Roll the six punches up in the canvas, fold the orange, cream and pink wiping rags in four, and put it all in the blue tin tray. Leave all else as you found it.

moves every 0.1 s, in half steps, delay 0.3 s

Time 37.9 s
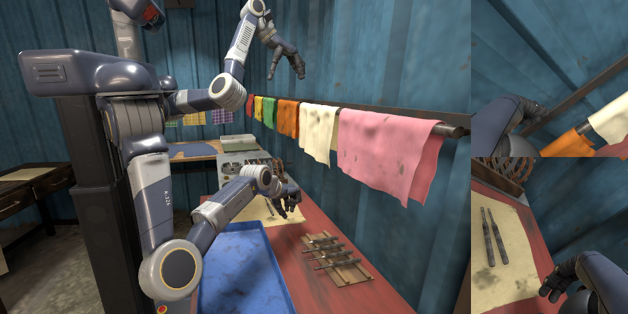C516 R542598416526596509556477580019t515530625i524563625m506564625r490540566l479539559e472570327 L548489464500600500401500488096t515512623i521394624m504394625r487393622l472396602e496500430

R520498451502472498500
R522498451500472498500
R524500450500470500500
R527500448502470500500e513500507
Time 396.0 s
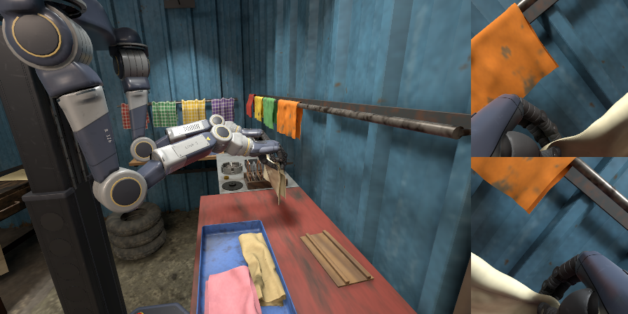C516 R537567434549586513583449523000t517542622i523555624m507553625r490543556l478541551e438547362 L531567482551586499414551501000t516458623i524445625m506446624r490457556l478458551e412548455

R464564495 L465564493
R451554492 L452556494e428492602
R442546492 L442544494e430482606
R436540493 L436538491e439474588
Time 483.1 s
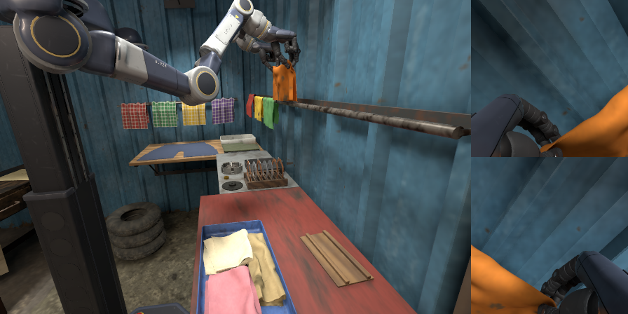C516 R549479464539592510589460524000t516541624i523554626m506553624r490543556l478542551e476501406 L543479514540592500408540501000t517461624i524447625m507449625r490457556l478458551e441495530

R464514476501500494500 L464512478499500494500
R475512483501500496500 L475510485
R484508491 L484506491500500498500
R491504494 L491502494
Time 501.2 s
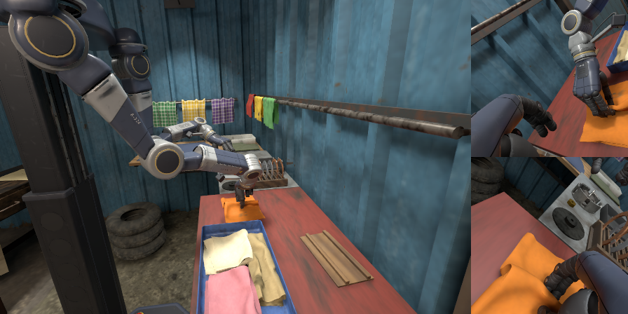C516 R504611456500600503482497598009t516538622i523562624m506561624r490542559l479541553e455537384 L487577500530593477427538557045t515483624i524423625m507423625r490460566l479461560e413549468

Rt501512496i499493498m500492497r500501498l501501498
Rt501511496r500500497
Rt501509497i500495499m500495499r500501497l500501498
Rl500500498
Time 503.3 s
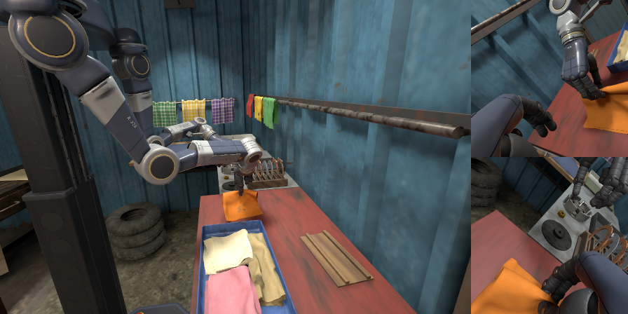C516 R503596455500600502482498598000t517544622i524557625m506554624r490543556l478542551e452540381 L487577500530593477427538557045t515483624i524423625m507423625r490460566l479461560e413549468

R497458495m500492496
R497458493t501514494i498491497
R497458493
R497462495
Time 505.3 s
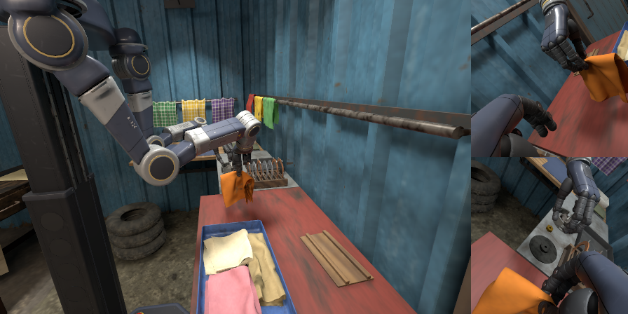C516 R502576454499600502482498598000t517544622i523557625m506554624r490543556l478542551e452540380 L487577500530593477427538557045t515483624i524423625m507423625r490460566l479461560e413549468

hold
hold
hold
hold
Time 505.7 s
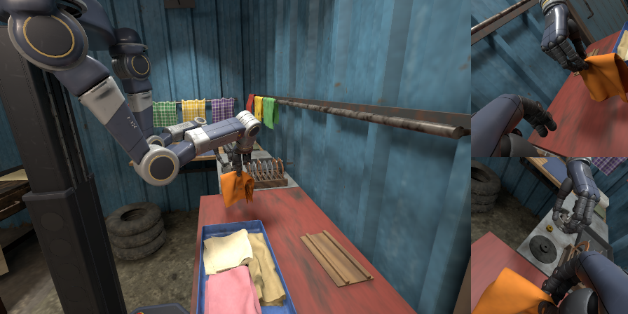C516 R502576454499600502482498598000t517544622i523557625m506554624r490543556l478542551e452540380 L487577500530593477427538557045t515483624i524423625m507423625r490460566l479461560e413549468

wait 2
R497496495500504500500
R494492491500508500500
R487486481500512502500
R481480472497518504500
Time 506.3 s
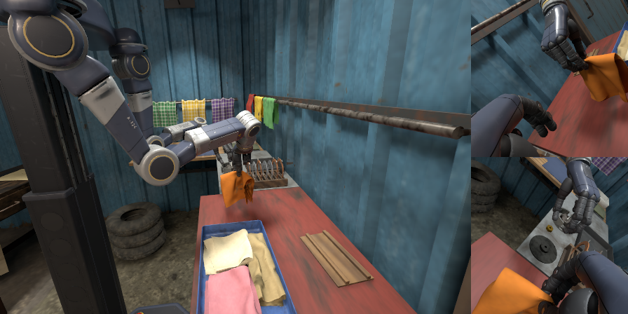C516 R502576454499600502482498598000t517544622i523557625m506554624r490543556l478542551e452540380 L487577500530593477427538557045t515483624i524423625m507423625r490460566l479461560e413549468

R475478462497524505500
R470478455497528505500
R469482451497528505500
R468484449497528505500
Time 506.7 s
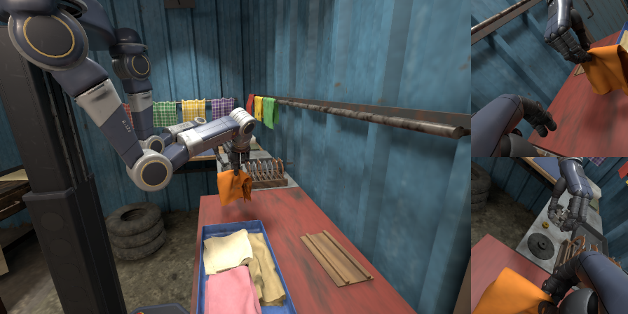C516 R498572448497600501496499600000t517544622i523557625m506554624r490543556l478542551e447543376 L487577500530593477427538557045t515483624i524423625m507423625r490460566l479461560e413549468

R466488446494526507500
R466492446494526507500
R464494446494528507500
R461496443494528507500
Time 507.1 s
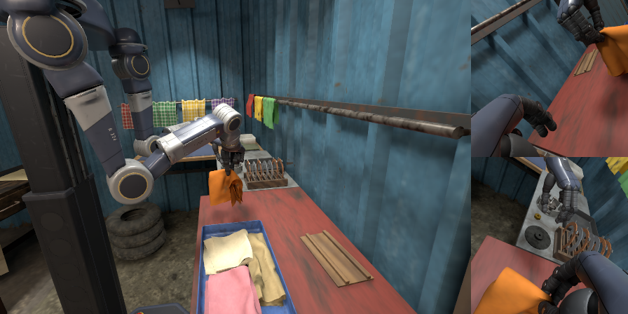C516 R492569439494600500515501599000t517544622i523557625m506554624r490543556l478542551e439546371 L487577500530593477427538557045t515483624i524423625m507423625r490460566l479461560e413549468

R459496441494526507500
R457496438494524507500
R457498438494524507500
R459498439494524507500
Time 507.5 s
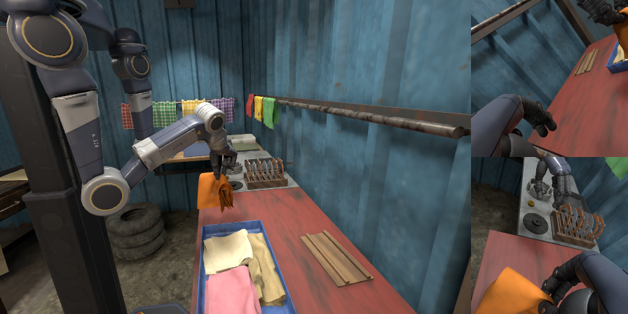C516 R484568427488599498535506593000t517544622i523557625m506554624r490543556l478542551e428549364 L487577500530593477427538557045t515483624i524423625m507423625r490460566l479461560e413549468

R461498439494524507500
R461498439494524507500
R462500437494524507500
R462500435494524507500
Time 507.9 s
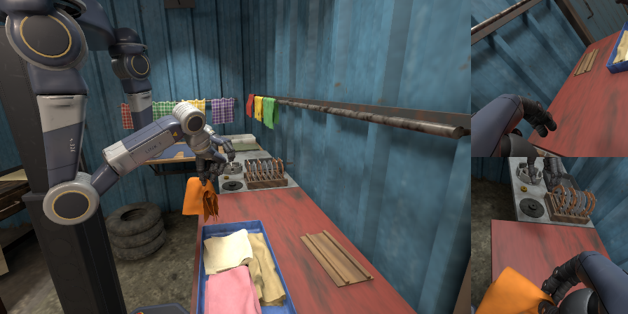C516 R475567413483598497551511585000t517544622i523557625m506554624r490543556l478542551e416549356 L487577500530593477427538557045t515483624i524423625m507423625r490460566l479461560e413549468

R466500434493524505500
R471500433493522505500e446478475
R473504433493522505500
R475508432493522505500
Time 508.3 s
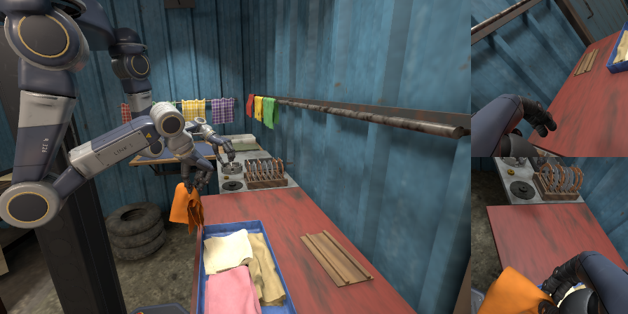C516 R467567399477597498566517573000t517544622i523557625m506554624r490543556l478542551e402545350 L487577500530593477427538557045t515483624i524423625m507423625r490460566l479461560e413549468

R477512430493522505500
R479516432493520503500
R481520433493520503500
R483524435493520503500
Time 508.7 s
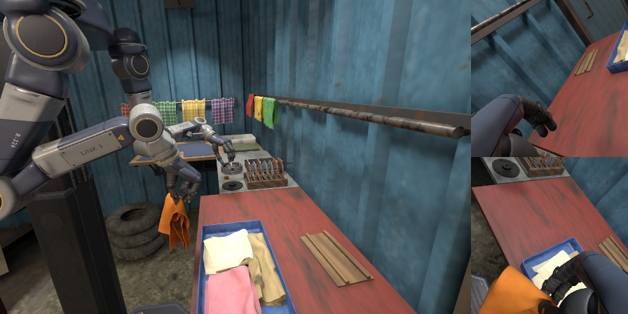C516 R461568385473596497577523560000t517544622i523557625m506554624r490543556l478542551e389540346 L487577500530593477427537557045t515483624i524423625m507423625r490460566l479461560e413549468

R488534440493518505500
R492544449493518507500
R499550465493514505500
R502548480495508503500
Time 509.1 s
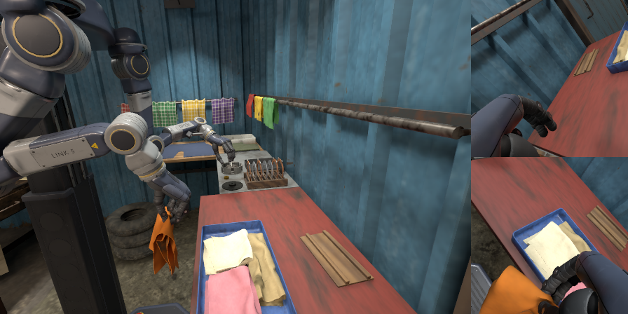C516 R458573370471596497584527546000t517544622i523557625m506554624r490543556l478542551e378533346 L487577500530593477427538557045t515483624i524423625m507423625r490460566l479461560e413549468

R504536493497504504500
R502522498
R500510500
hold
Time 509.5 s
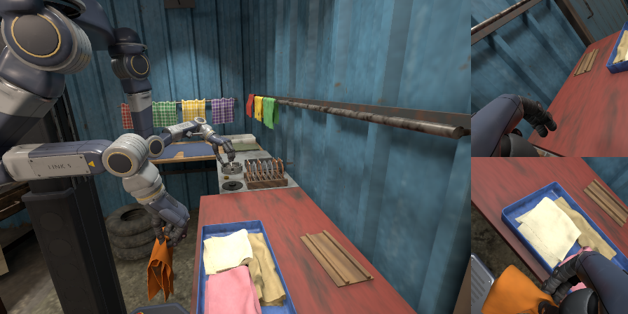C516 R458584364466594496587533537000t517544622i523557625m506554624r490543556l478542551e376532348 L487577500530593477427537557045t515483624i524423625m507423625r490460566l479461560e413549468

hold
hold
hold
hold
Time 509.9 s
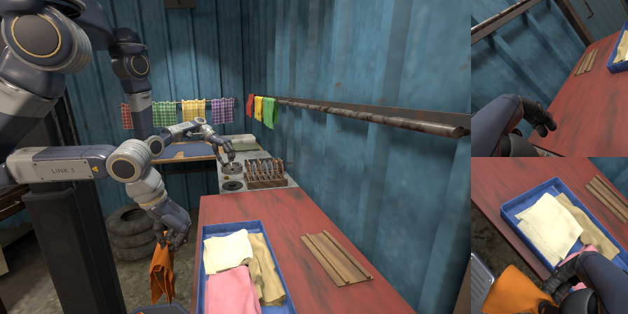C516 R458586364466594496587533537000t517544622i523557625m506554624r490543556l478542551e377532348 L487577500530593477427537557045t515483624i524423625m507423625r490460566l479461560e413549468

hold
R500500502
hold
hold
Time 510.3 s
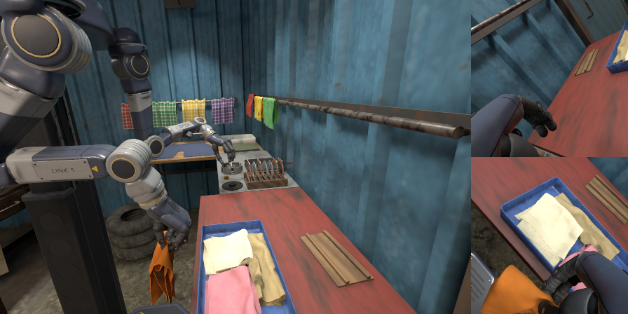C516 R458586364466594496587533537000t517544622i523557625m506554624r490543556l478542551e377532348 L487577500530593477427537557045t515483624i524423625m507423625r490460566l479461560e413549468

hold
hold
hold
hold
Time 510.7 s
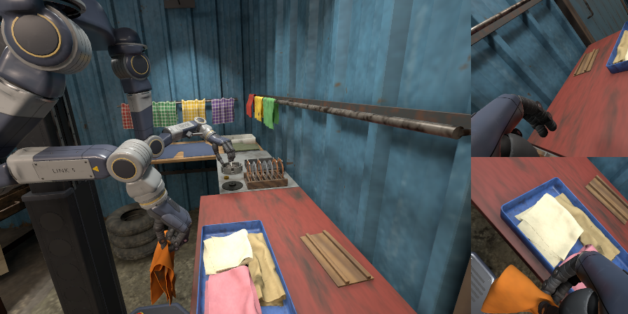C516 R458586364466594496587533537000t517544622i523557625m506554624r490543556l478542551e377532348 L487577500530593477427537557045t515483624i524423625m507423625r490460566l479461560e413549468

R502500498
R508502500
R516506501500502500500
R522508502
R530510504
R536510503
R538510504498502500500
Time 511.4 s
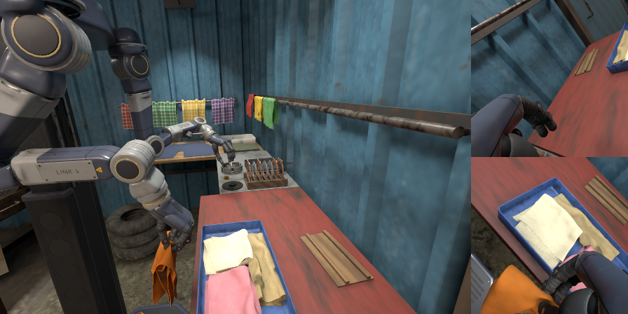C516 R460587364466594496587533536000t517544622i523557625m506554624r490543556l478542551e379534348 L487577500530593477427537557045t515483624i524423625m507423625r490460566l479461560e413549468

R536510503
R536508505500502498500
R536508503500502498500
R538508504
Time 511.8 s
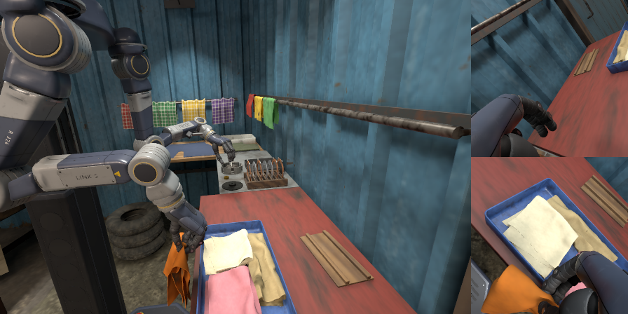C516 R468589365466594496587534536000t517544622i523557625m506554624r490543556l478542551e387539350 L487577500530593477427537557045t515483624i524423625m507423625r490460566l479461560e413549468

R538508506498502500500
R536506505498504500500
R536506503
R532506502
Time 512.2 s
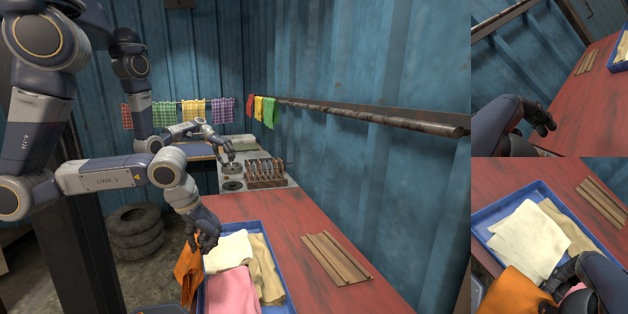C516 R476591366466594496588533535000t517544622i523557625m506554624r490543556l478542551e396544353 L487577500530593477427537557045t515483624i524423625m507423625r490460566l479461560e413549468

R528506504500502498500
R520502502
R510500500
R504500499
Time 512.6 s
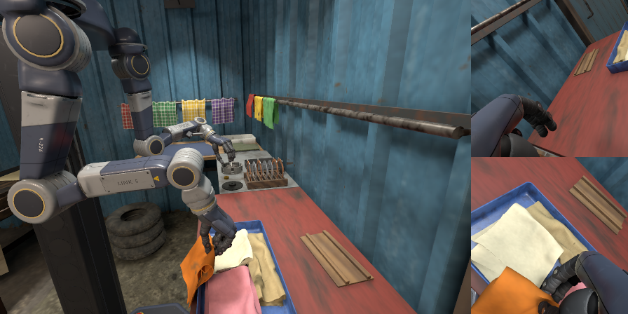C516 R485593367466594496588534533000t517544622i523557625m506554624r490543556l478542551e404546355 L487577500530593477427537557045t515483624i524423625m507423625r490460566l479461560e413549468

hold
R498500500
hold
hold
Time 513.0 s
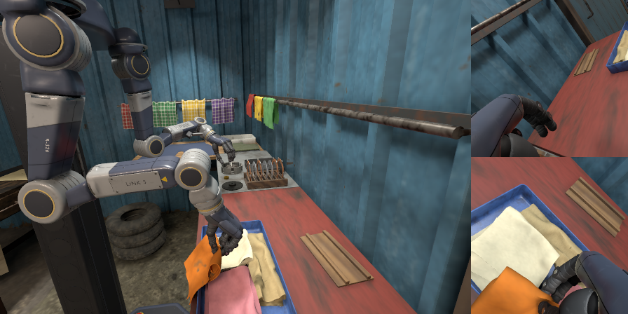C516 R488593368466594496589533532000t517544622i523557625m506554624r490543556l478542551e407547356 L487577500530593477427537557045t515483624i524423625m507423625r490460566l479461560e413549468

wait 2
R500500498498502502500
R506502499
R514504503498504502500
R520506504497506504500
R522510502497506505500
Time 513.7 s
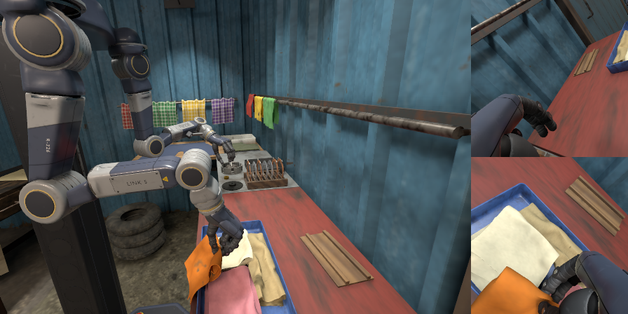C516 R488594368466594496589534531000t517544622i523557625m506554624r490543556l478542551e407547356 L487577500530593477427537557045t515483624i524423625m507423625r490460566l479461560e413549468

R526512501497506505500
R528512502497508505500
R530512504497508505500
R528512504497506505500
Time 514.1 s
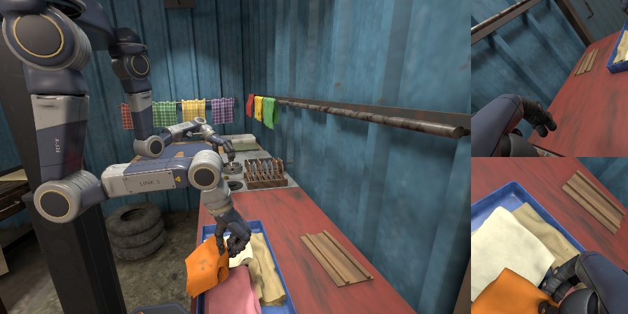C516 R493596368462593495589537527000t517544622i523557625m506554624r490543556l478542551e412548358 L487577500530593477427537557045t515483624i524423625m507423625r490460566l479461560e413549468

R528512504497506505500
R528512502496506507500
R528512504496504507500
R524512503496504507500
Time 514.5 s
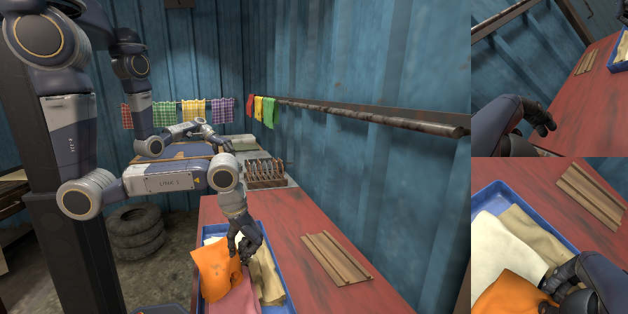C516 R499598369458590495588542521000t517544622i523557625m506554624r490543556l478542551e421549361 L487577500530593477427537557045t515483624i524423625m507423625r490460566l479461560e413549468

R520510502497504505500
R514506501497502504500
R508502500
R502500500500500500500
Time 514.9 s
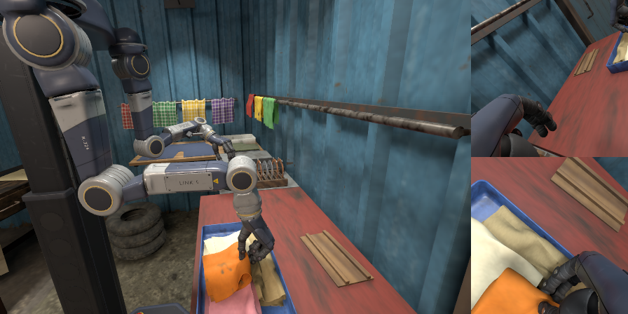C516 R505601370452587494586548517000t517544622i523557625m506554624r490543556l478542551e430548365 L487577500530593477427537557045t515483624i524423625m507423625r490460566l479461560e413549468

hold
hold
R500500500502498500500
R500500500504494501500
R502498498504490499500t500509497i499493498m500495498r500499502l500499501
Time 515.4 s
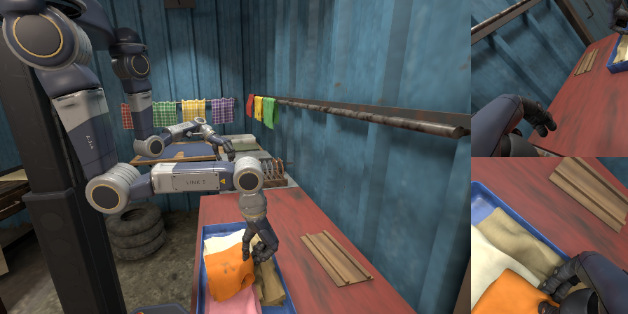C516 R507602370451587494585550516000t517544622i523557625m506554624r490543556l478542551e433548366 L487577500530593477427537557045t515483624i524423625m507423625r490460566l479461560e413549468

R504498499507488497500t499498500i500499499m500502500r500499504l501498505
R506496499507488495500t499491502i500503500m500506501r500497507
R506496499507490493500t498490502m500506501r500498508l501498507
R506496501506494489500t499487502i500507501m501508501r500499505l500499504
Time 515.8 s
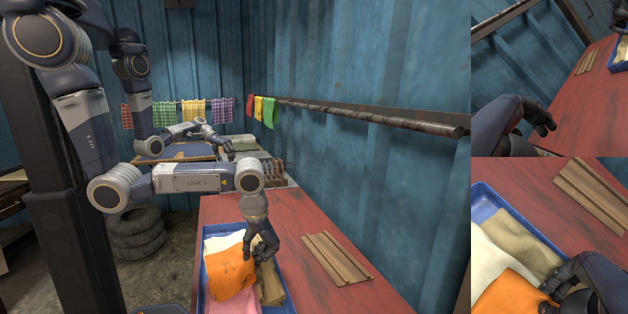C516 R508602370452587494584548523000t517543623i524557625m506554625r490542558l478541553e434548366 L487577500530593477427537557045t515483624i524423625m507423625r490460566l479461560e413549468

R506496501505496487500t499494500i500504500m500504500
R506496499503498484500t500493500i500506500m500506500r500500501l500500501
R504496499504498482500t500498500i500502500m500502500r500500501
R504496501503498484500t500495500i500505500m500506500
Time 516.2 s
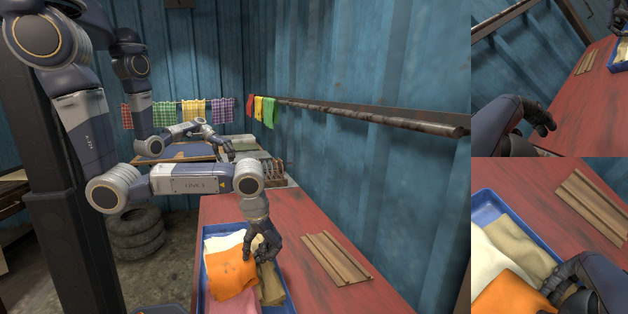C516 R510601370457590495586542530015t515532625i523562626m506562626r490540565l479539559e433548365 L487577500530593477427537557045t515483624i524423625m507423625r490460566l479461560e413549468

R504496501501498486500t500497500m500503500
R504496501500500490500t500496500i500504500m500504500
R500498500501500494500
R500498500501500496500
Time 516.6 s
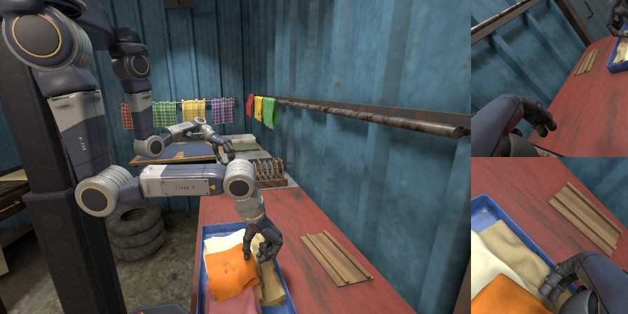C516 R512601371468595496590531532025t515527625i523566625m506567625r490540566l478539559e429549364 L487577500530593477427537557045t515483624i524423625m507423625r490460566l479461560e413549468

R498500498
hold
hold
hold
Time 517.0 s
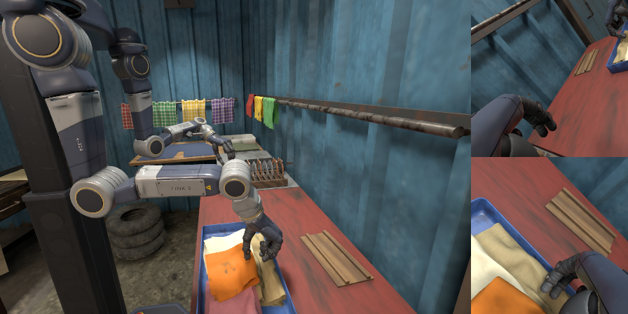C516 R512601371473596496591527532030t515524625i523569625m506569626r490540566l478539559e426549363 L487577500530593477427537557045t515483624i524423625m507423625r490460566l479461560e413549468

hold
R500492500i500501500m500501500
R500482498t500497500i500503500m500503500
R501470496500500498500i500503500
R499458494501500496500t500497500i500503500m500503500
R498450487t500495500i500505500m500505500
R500450480t500497500i500503500m500503500
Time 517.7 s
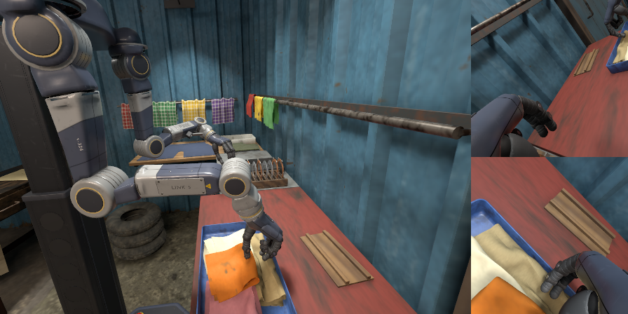C516 R513599371473596496591527532032t515524625i523570625m506571626r490540566l478539559e427549363 L487577500530593477427537557045t515483624i524423625m507423625r490460566l479461560e413549468

R500454467498502498500t501492500i500507500m500507500
R501460455498504498500t501497500i500502500m500502500
R498464449498504500500t500491500i500508500m500508500
R499466447496504499500t500497500i500502500m500502500
